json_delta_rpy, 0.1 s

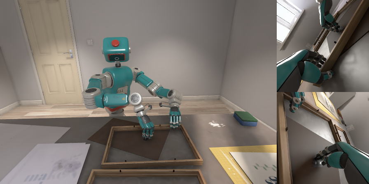R 491 -172 15, 0 0 -100, 98 -19 0, 0, tips -1 37 77, 14 32 82, 3 37 84, -8 30 80, -18 31 72. L 524 -48 17, 19 -29 -94, -51 79 -34, 24, tips 9 -13 82, 13 -48 83, 2 -46 83, -9 -45 80, -19 -45 73. Camera 827 -549 385, -68 66 -32, 70 71 -3

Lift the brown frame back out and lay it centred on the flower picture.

{"right": {"position": {"x": -0.6, "y": -0.7, "z": 0.0}, "rotation": {"roll": 0.0, "pitch": 0.2, "yaw": 4.3}}, "left": {"position": {"x": -0.8, "y": -0.7, "z": -0.2}, "grip": 0.40, "index": {"index_x": 0.3, "index_y": 1.0, "index_z": 0.3}, "ring": {"ring_x": 0.5, "ring_y": -1.1, "ring_z": 0.7}, "little": {"little_x": 0.8, "little_y": -2.2, "little_z": -1.0}}}
